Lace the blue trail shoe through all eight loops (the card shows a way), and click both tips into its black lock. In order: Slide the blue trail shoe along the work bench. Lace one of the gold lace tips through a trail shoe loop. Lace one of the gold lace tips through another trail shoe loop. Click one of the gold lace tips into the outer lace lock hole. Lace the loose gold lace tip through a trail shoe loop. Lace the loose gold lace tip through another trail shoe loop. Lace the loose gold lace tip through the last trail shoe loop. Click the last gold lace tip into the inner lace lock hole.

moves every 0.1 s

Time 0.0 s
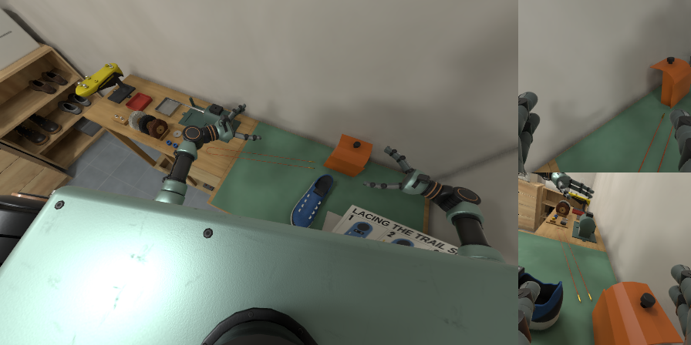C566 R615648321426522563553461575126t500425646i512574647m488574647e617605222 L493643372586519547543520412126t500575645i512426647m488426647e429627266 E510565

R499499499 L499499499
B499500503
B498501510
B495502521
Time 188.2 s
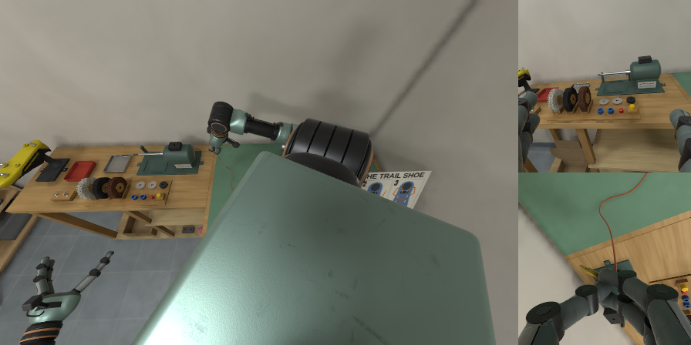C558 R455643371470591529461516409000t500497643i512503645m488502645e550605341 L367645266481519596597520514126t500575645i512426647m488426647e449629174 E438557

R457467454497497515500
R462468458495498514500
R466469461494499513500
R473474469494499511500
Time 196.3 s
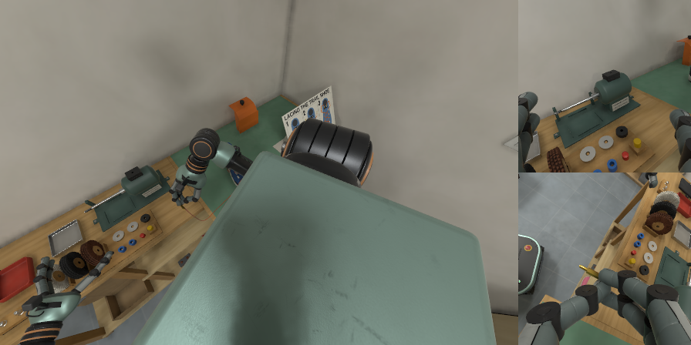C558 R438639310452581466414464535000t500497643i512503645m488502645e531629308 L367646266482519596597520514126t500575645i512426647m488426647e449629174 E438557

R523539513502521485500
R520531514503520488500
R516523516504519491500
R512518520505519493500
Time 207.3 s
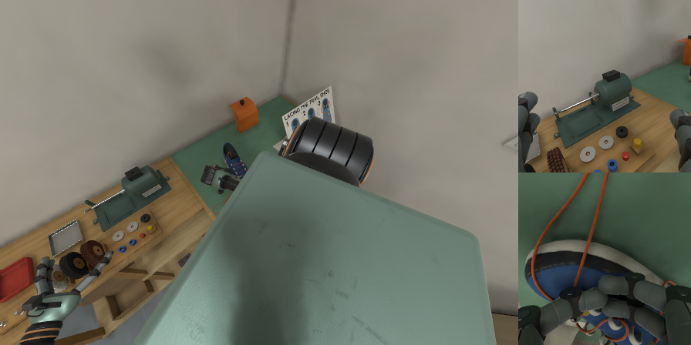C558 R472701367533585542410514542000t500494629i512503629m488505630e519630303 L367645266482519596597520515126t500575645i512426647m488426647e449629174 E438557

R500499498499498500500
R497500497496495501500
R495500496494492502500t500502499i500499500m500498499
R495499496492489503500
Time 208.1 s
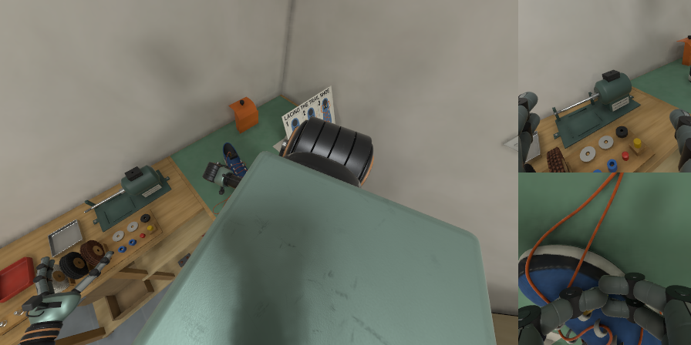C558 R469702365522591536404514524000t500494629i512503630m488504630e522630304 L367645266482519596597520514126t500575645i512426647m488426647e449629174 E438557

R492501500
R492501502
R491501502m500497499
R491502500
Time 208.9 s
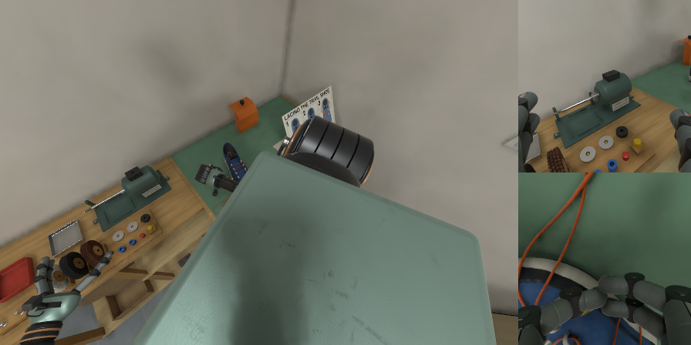C558 R461704364522591536404514524000t500493629i512503630m488504631e514629303 L367646266481519596597520515126t500575645i512426647m488426647e449629174 E438557

hold
hold
hold
hold
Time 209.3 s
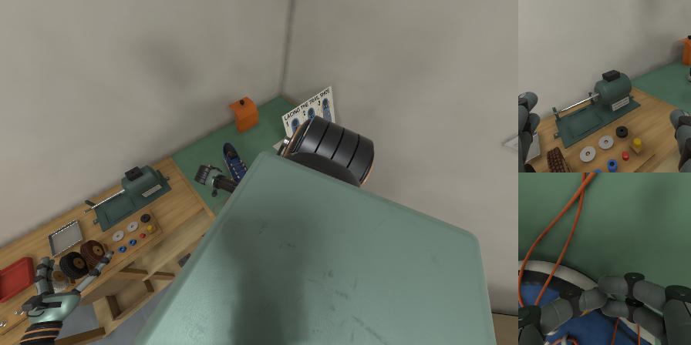C558 R460704364522591536404514524000t500493629i512503630m488504631e513629303 L367645266482519596597520514126t500575645i512426647m488426647e449629174 E438557

R488504489492500504500
R476509477484500508500
R472509473481499509500
R476508475483499508500
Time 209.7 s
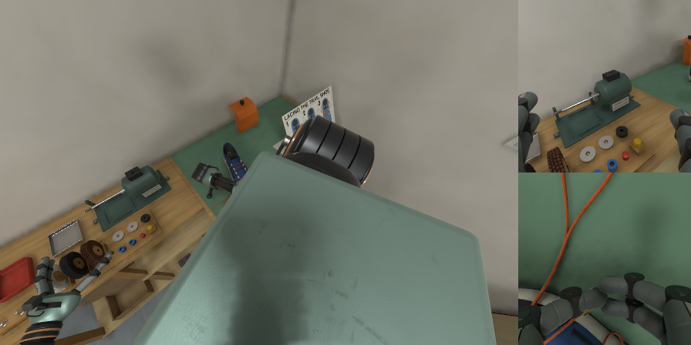C558 R452707356514597520403510521000t500493629i512503630m488504631e510628305 L367646266482519596597520515126t500575645i512426647m488426647e449629174 E438557

R481506480486499507500
R488506484489500506500
R495506489493500504500
R503508495496500502500
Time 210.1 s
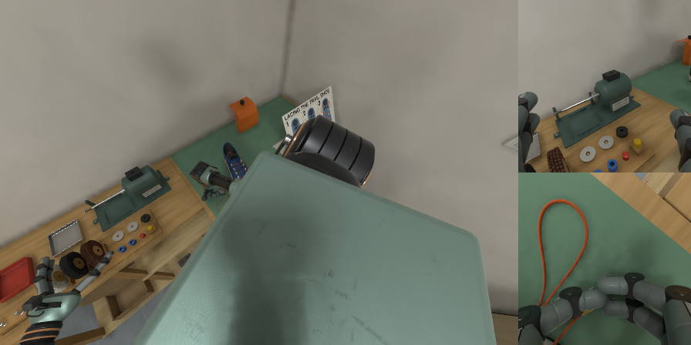C558 R446710349506600505402505519000t500493629i512503630m488504631e507627307 L367646266482519596597520515126t500575645i512426647m488426647e449629174 E438557

R508509501
R511508506
R508505506
hold
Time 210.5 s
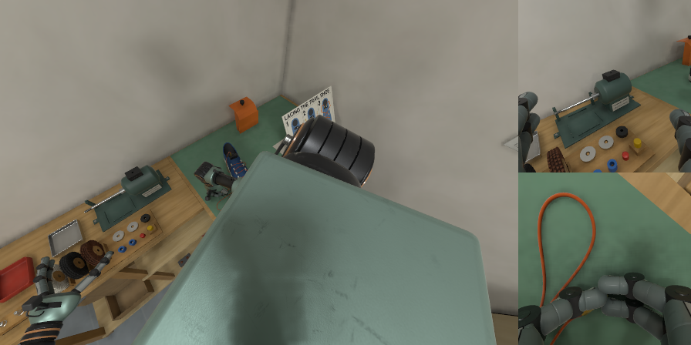C558 R449714351506600503402505519000t500493629i512503630m488504631e509627308 L367646266482519596597520514126t500575645i512426647m488426647e449629174 E438557

R502499500
hold
hold
hold
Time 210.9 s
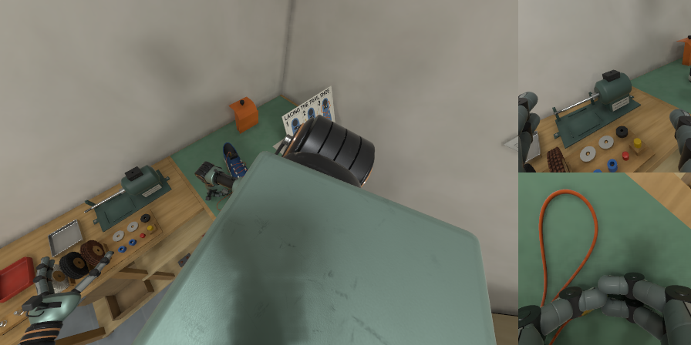C558 R450714351506600503402505519000t500493629i512503630m488504631e509627308 L367646266482519596597520515126t500575645i512426647m488426647e449629174 E438557

Rt500500499i500502500m500501499
Rt500495500i500507501m500506500
Rt500492501i500510501m500510500
Rt500492501i500509501
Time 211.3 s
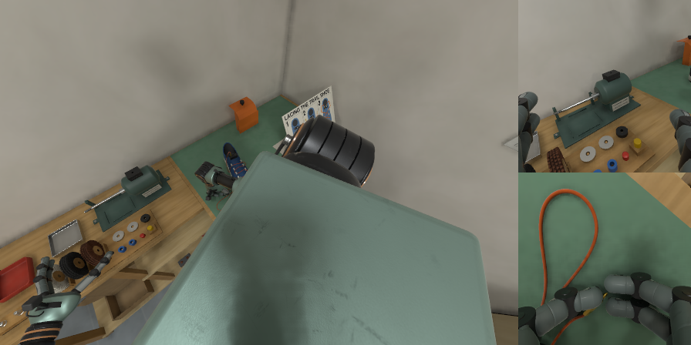C558 R450714351506600503402505519005t500488629i512510631m488510630e509627308 L367646266482519596597520514126t500575645i512426647m488426647e449629174 E438557

Ri500506500
Rt500498500
hold
R500498500
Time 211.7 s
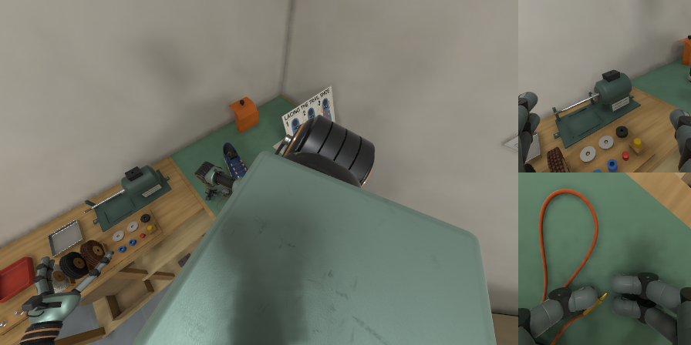C558 R450714351506600503402505519012t500485630i512514631m488514631e509627308 L367646266482519596597520514126t500575645i512426647m488426647e449629174 E438557

R500491500
R501481500
R502465499
R501455499
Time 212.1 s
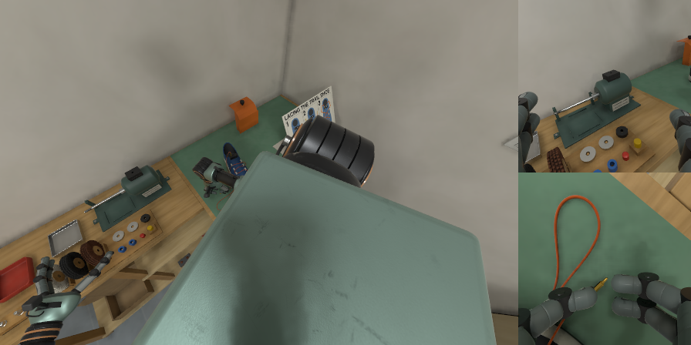C558 R450704351505600503402505519012t500485630i512514631m488514631e512628308 L367646266482519596597520514126t500575645i512426647m488426647e449629174 E438557

R501467499
hold
R501499500500500499500
hold
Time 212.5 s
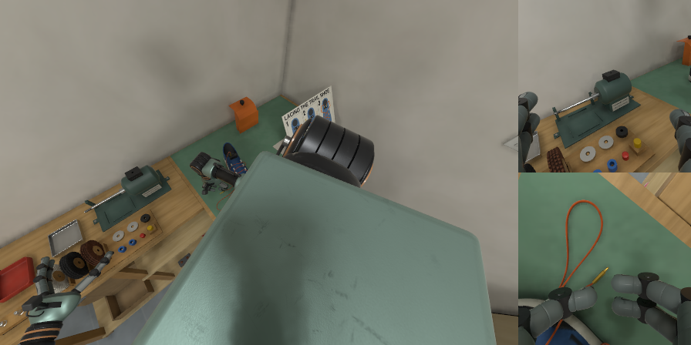C558 R449698351506600503402505519012t500485630i512514631m488514631e514628308 L367646266482519596597520514126t500575645i512426647m488426647e449629174 E438557

hold
hold
Rt500493507i500507507m500507507
Rt500476516i500525516m500525516
Rt500456517i500541517m500541517
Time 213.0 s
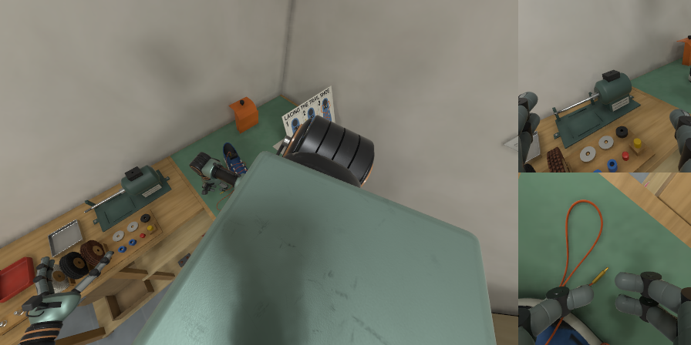C558 R449698351506600503402505519027t500477637i512522638m488521638e513628308 L367645266482519596597520515126t500575645i512426647m488426647e449629174 E438557

Rt500451509i500548509m500548509
Rt500463501i500534502m500534502
Rt500479497i500520498m500520498
Ri500510498m500511498
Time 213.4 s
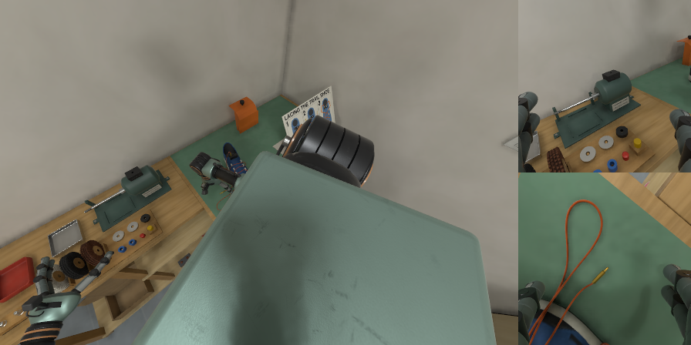C558 R450698351506600503402505519123t500428646i512568648m488568648e514628308 L367646266482519596597520514126t500575645i512426647m488426647e449629174 E438557

Rt500497499
R501499500500502500500t500504500i500497499m500497499
R502499501501510501500t500513500i500489500m500488500
R504499502501520502500i500489500
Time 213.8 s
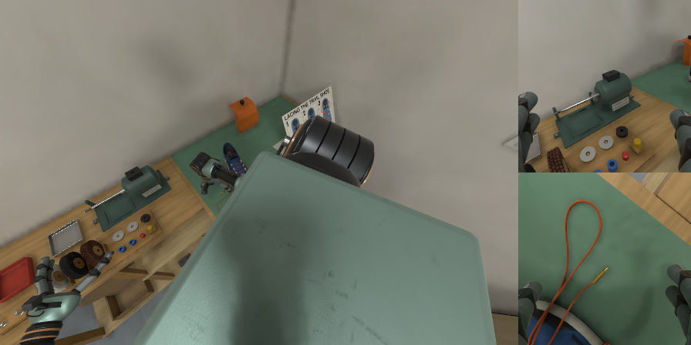C558 R450698351506600503403505524120t500430646i512567647m488567647e514628308 L367646266482519596597520514126t500575645i512426647m488426647e449629174 E438557

R505500502501526502500t500511500i500489500m500489500
R505500502501527502500t500507500i500489500m500489500
R504500502500527502500t500505500i500489500m500489500
R504500502500526502500t500505500i500489500m500489500
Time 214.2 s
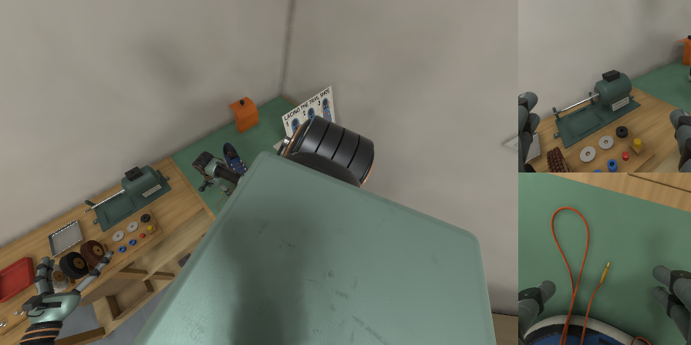C558 R451699352504600503419502558094t500442646i512554647m488554647e516628309 L367645266482519596597520514126t500575645i512426647m488426647e449629174 E438557

R504499502501526501500t500506500i500489500m500489500
R505499502501526501500t500507500i500489500m500489500
R505499502500527502500t500508500i500489500m500489500
R505500502500527502500t500509500i500488500m500488500
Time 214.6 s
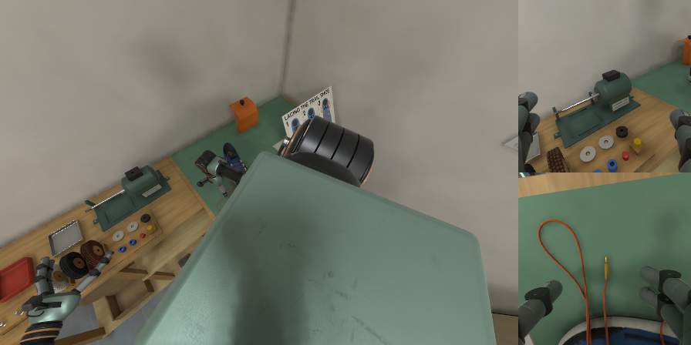C558 R453699353503600502445500584074t500450646i512541647m488541647e518628310 L367646266482519596597520514126t500575645i512426647m488426647e449629174 E438557

R504500502500527502500t500509500i500488500m500488500
R504499503500526501500t500509500i500488500m500488500
R505499503500527501500t500509500i500487500m500487500
R504499502500526501500t500511500i500487500m500487500
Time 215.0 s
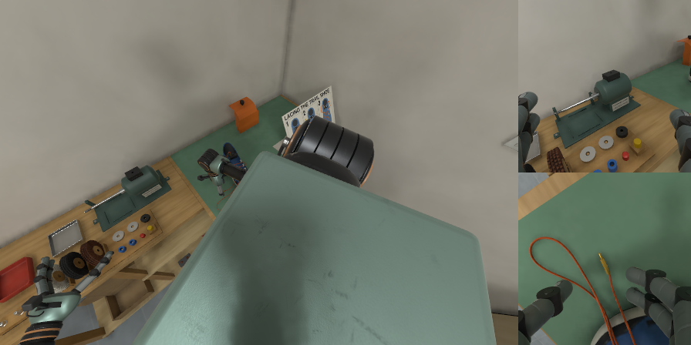C558 R454699354502600501481500598050t500460646i512527647m488527647e520628312 L367646266482519596597520514126t500575645i512426647m488426647e449629174 E438557

R504500501500526501500t500512500i500488500m500488500
R504499502500526501500t500513499i500494499m500494499
R505499502500527501500t500513499i500495499m500495499
R504499502500525501500t500513500
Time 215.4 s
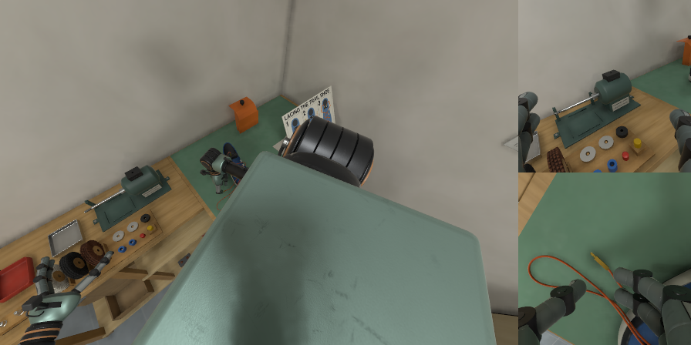C558 R456699355501600500518500598025t500475646i512516646m488517646e522628313 L367646266482519596597520514126t500575645i512426647m488426647e449629174 E438557

R503499501500516501500t500503499i500496499m500496499
R502499500500506501500t500502500i500499500m500499500
R501499499t500503499i500499500m500499500
Rt500510497i500495498m500495498
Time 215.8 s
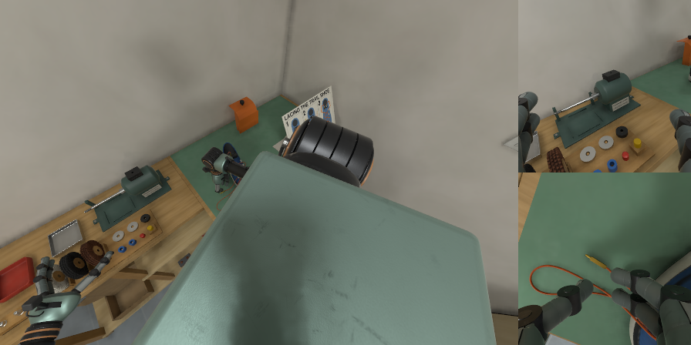C558 R456699356500600500532500595016t500481645i512514646m488514646e523627313 L367646266482519596597520514126t500575645i512426647m488426647e449629174 E438557

R500502499500500500500t500501500i500500501m500500501
R501517498t500504499i500497499m500496499
R501532497500501500500t500498502i500503501m500503501
R502530497
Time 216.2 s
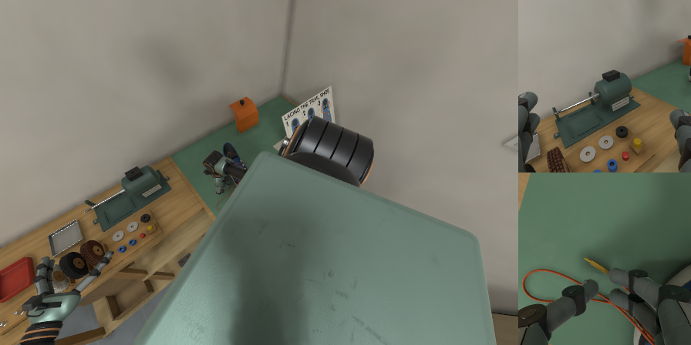C558 R456706355500600500533500594009t500486644i512512646m488512646e520628312 L367645266482519596597520515126t500575645i512426647m488426647e449629174 E438557

R501516499i500503501
R501506500
hold
R501501499
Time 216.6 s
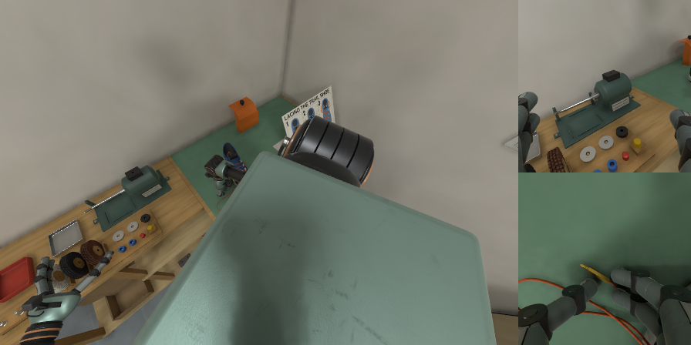C558 R456710355500600500533500594013t500484645i512515646m488514646e519628312 L367645266482519596597520515126t500575645i512426647m488426647e449629174 E438557

Rm500502501
Rt500504500i500496500m500498501
Rt500505500i500495500m500497501
Rt500505500i500495500m500496500
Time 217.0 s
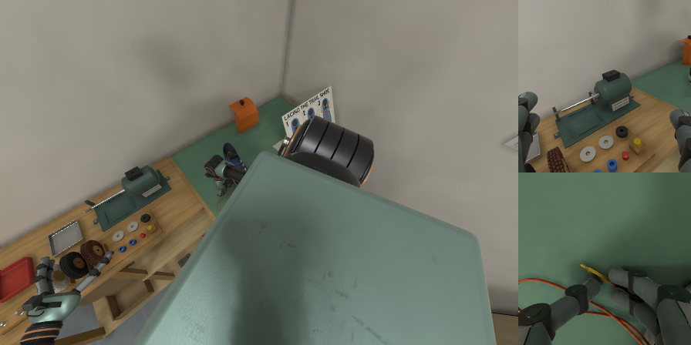C558 R456710355500600500533500594007t500488645i512511647m488513647e519628312 L367646266482519596597520515126t500575645i512426647m488426647e449629174 E438557

Rt500505500i500495500m500495500
Rt500505500i500495500m500495500
Rt500505500i500495500
Rt500505500i500495500m500496500
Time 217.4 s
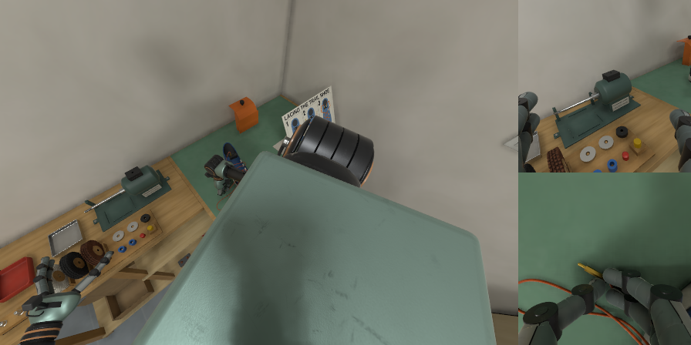C558 R456710355500600500533500594000t500493645i512506647m488508646e519628312 L367645266482519596597520515126t500575645i512426647m488426647e449629174 E438557

Rt500505500i500495500m500496500
Rt500505500i500494500m500496500
Rm500496501
Rm500495500
R502500499m500494500
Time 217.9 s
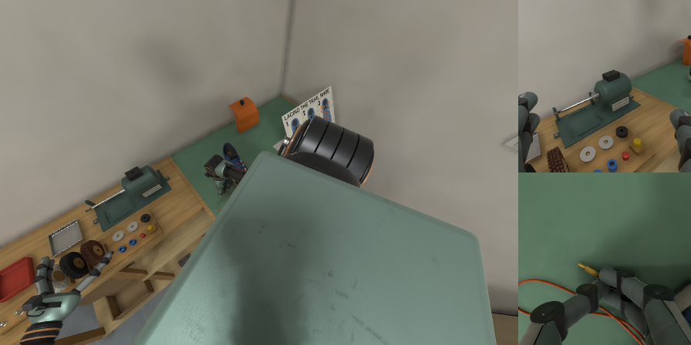C558 R456710355500600500533500594000t500496647i512503648m488505647e519628312 L367646266482519596597520515126t500575645i512426647m488426647e449629174 E438557

R502489499t500510495i500491496m500493497
R501478499t500518490i500486492m500488493
R501479499t500521488i500484491m500485491
hold
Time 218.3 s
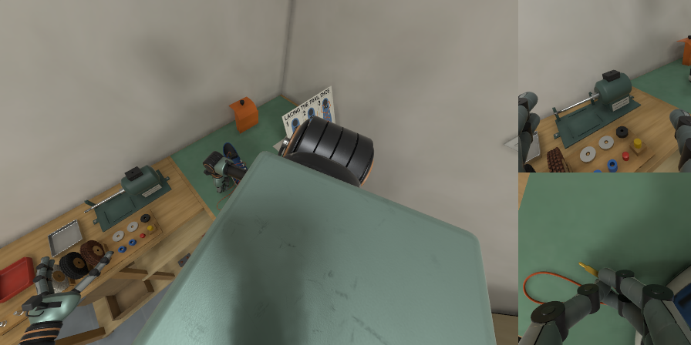C558 R456704355500600500533500594000t500498646i512502648m488502646e522628312 L367645266482519596597520514126t500575645i512426647m488426647e449629174 E438557

Ri500483491
hold
Rt500520488
Ri500482490m500486493
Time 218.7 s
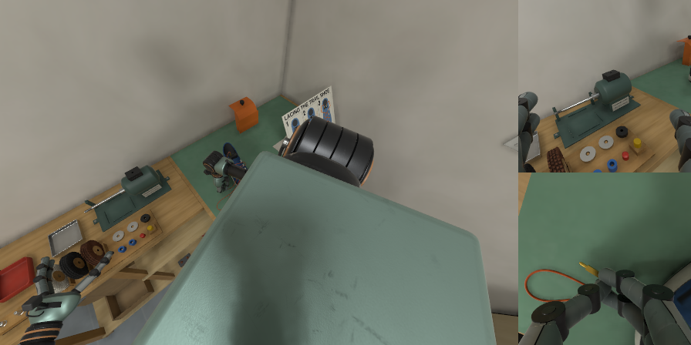C558 R456704355500600500533500594000t500498646i512502648m488502646e522628312 L367646266482519596597520514126t500575645i512426647m488426647e449629174 E438557

R494489508501500502500t500521487m500485492
R483473522502500507500i500481490
R475459532502500510500
R473453534502499512500
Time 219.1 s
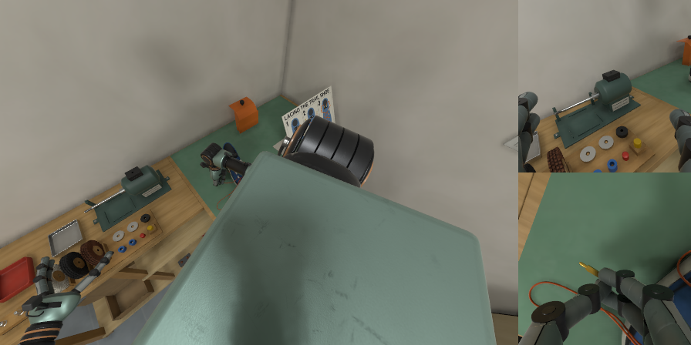C558 R450695363492600502533501594000t500498645i512502648m488502646e521626318 L367645266482519596597520515126t500575645i512426647m488426647e449629174 E438557

R474451533503499512500
R475449531503499512500
R477447528503498512500
R479447525503498511500
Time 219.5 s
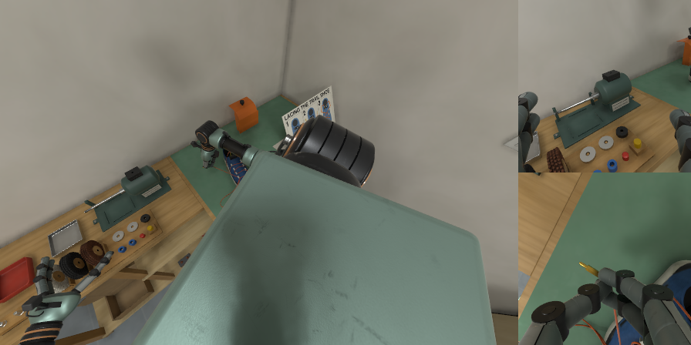C558 R440674376476597506531502595000t500498645i512502648m488502646e520620328 L367645266482519596597520514126t500575645i512426647m488426647e449629174 E438557

R481446522503498511500
R482444521503497511500
R484443519503496511500
R486444516503496511500
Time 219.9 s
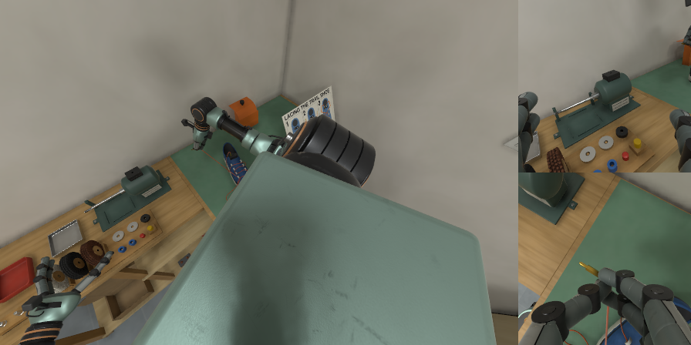C558 R432652385461592509527502596000t500498645i512502648m488502646e520614337 L367645266482519596597520514126t500575645i512426647m488426647e449629173 E438557

R488442513503496511500
R489441511504496510500
R491442508504495509500
R493441506504495509500
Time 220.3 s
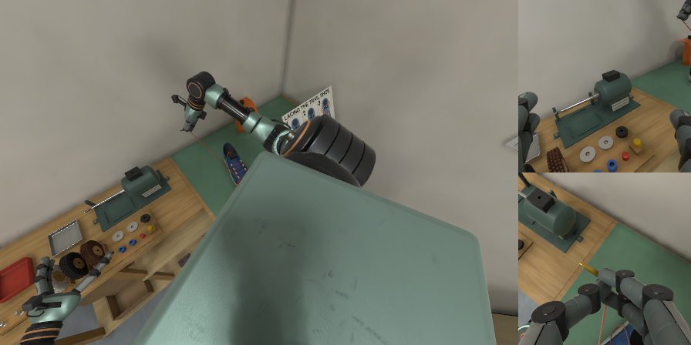C558 R426628390448585511521500598000t500498645i512502648m488502646e521606345 L367645266482519596597520514126t500575645i512426647m488426647e449629173 E438557

R495442504503494509500
R497442501503494509500
R499443499504494509500
R501444497504494508500
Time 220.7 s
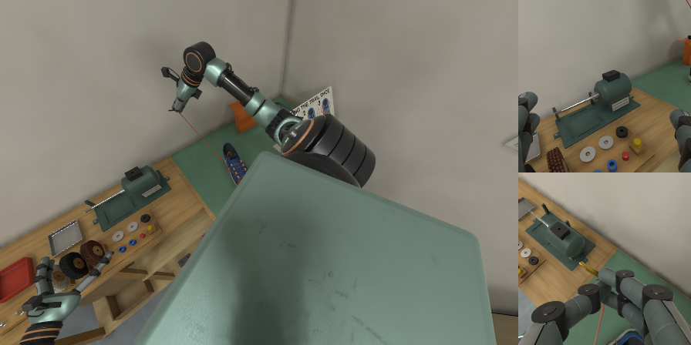C558 R424605391437577510513497599000t500498645i512502648m488502646e523597352 L367645266482519596597520514126t500575645i512426647m488426647e449629173 E438557

R502445494504494508500
R504446492504494507500
R505448490504493507500
R507449488504493507500
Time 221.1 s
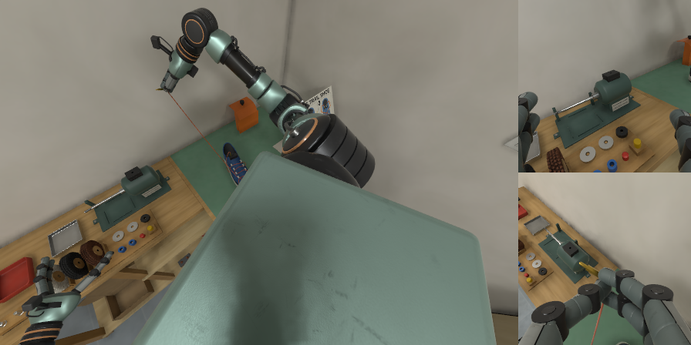C558 R425583389429570508504492600000t500498645i512502648m488502646e526588358 L367645266482519596597520514126t500575645i512426647m488426647e449629173 E438557

R507461489503495505500
R504478493502497503500
R501494497
hold
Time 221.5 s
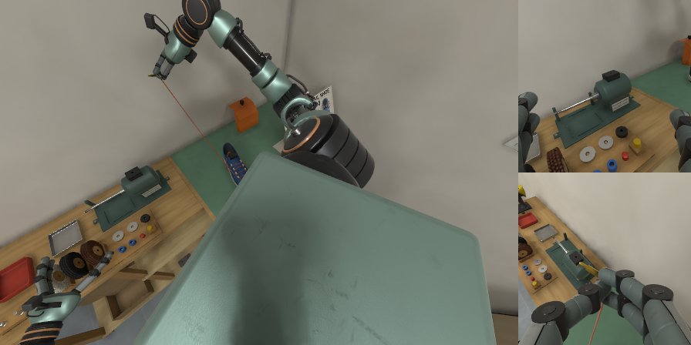C558 R427573386425566507500489599000t500498645i512502648m488502646e528584360 L367645266482519596597520514126t500575645i512426647m488426647e449629174 E438557

hold
hold
hold
R502498497
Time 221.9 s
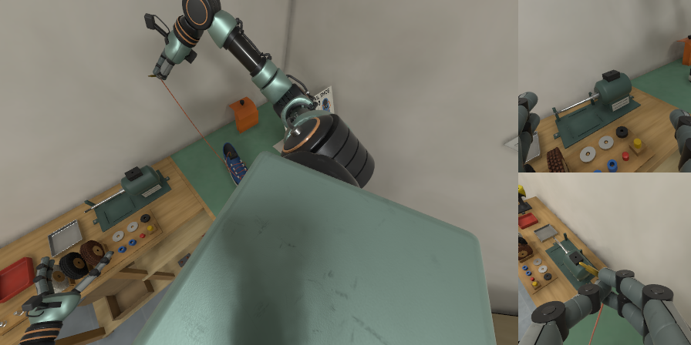C558 R427573386425566507500489599000t500498645i512502648m488502646e528584360 L367645266482519596597520514126t500575645i512426647m488426647e449629173 E438557

hold
hold
hold
hold
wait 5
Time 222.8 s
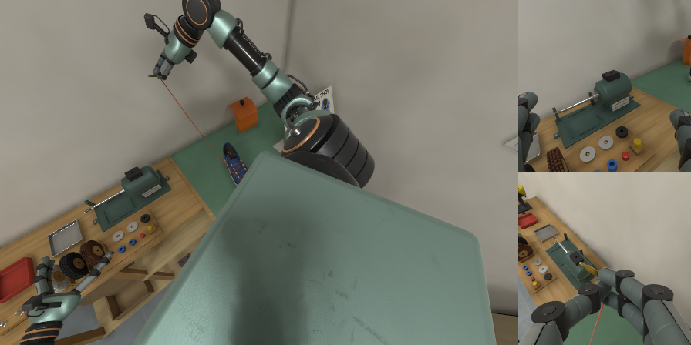C558 R427573386425566507500489599000t500498645i512502648m488502646e529584360 L367645266482519596597520514126t500575645i512426647m488426647e449629173 E438557

R504527493503493495500
R508555488506485490500
R510569484507481489500
R511565482507480491500
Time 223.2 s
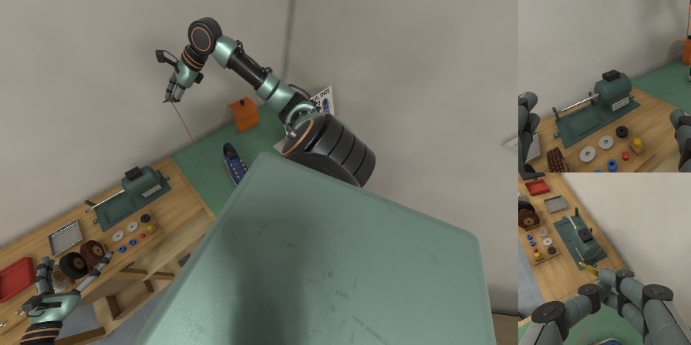C558 R429594381433574498479483596000t500498645i512502648m488502646e533588357 L367645266482519596597520514126t500575645i512426647m488426647e449629173 E438557

R512563479507479493500
R512560477507478495500
R512557476508478497500
R512552477508478498500
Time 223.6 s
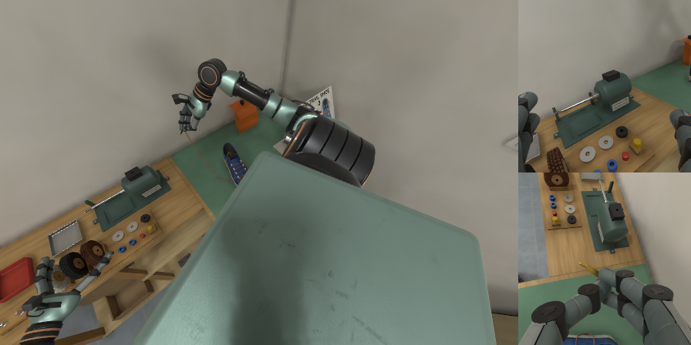C558 R434619372440579487450476583000t500498645i512502648m488502646e539595352 L367645266482519596597520514126t500575645i512426647m488426647e449629173 E438557

R513551475508477500500
R513547475508477502500
R512544474508478503500
R512541474508478505500
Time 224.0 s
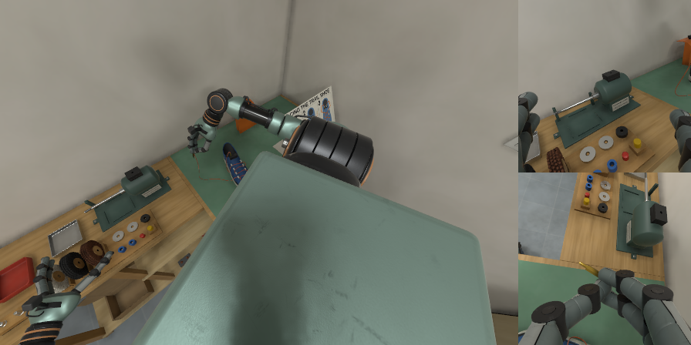C558 R438639362444580477427466560000t500498645i512502648m488502646e544602346 L367645266482519596597520514126t500575645i512426647m488426647e449629173 E438557

R512539474509478506500
R512537475510478507500
R510538477510479508500
R510543481511481509500
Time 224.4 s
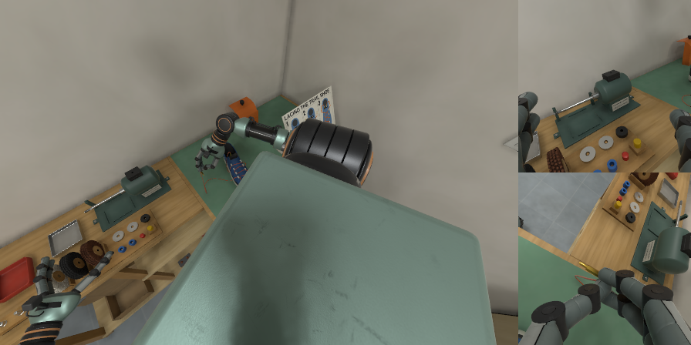C558 R442655353443577471418451531000t500498645i512502648m488502646e548609338 L367645266482519596597520514126t500575645i512426647m488426647e449629174 E438557

R512552485512484509500
R515562486513485508500
R519566486514486506500
R523566485515486505500
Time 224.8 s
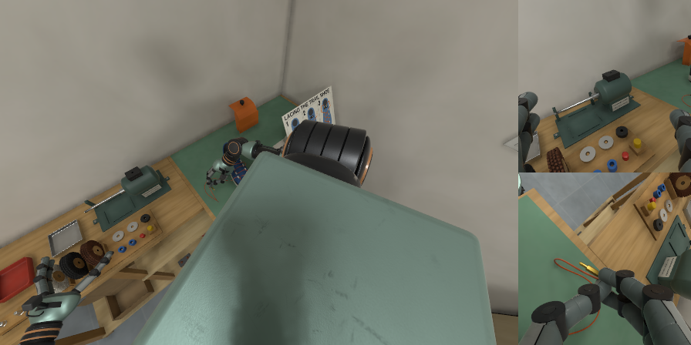C558 R449680347442577473420440503000t500498645i512502648m488502646e550617326 L367645266482519596597520514126t500575645i512426647m488426647e449629174 E438557

R527557485517485505500
R529543489518483505500
R530517504522479505500
R530494521526476505500
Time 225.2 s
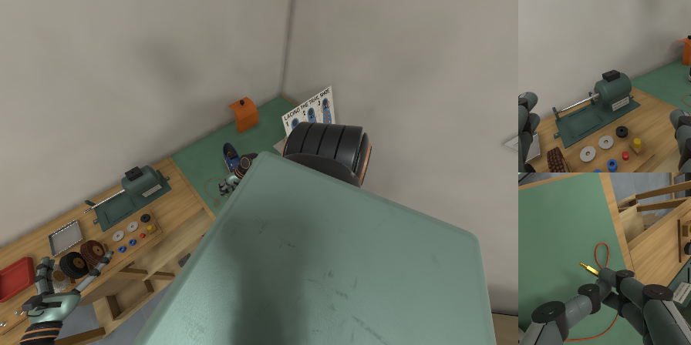C558 R460694346442579480429439466000t500498645i512502648m488502646e555619318 L367646266482519596597520514126t500575645i512426647m488426647e449629174 E438557

R529476535528472503500
R529470540528471501500
R528476541528472499500
R528486537526475497500
